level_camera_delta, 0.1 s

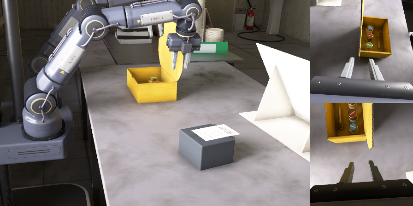R 98 356 1370, -8 95 32, 97 0 25, 36. L 14 320 1782, 16 76 -63, -97 0 -25, 36. Base. Camera 532, 1 35 94, 100 -2 0

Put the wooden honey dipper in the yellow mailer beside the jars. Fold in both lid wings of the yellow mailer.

R519501510506500502500 L500500500500500500500 B500500500
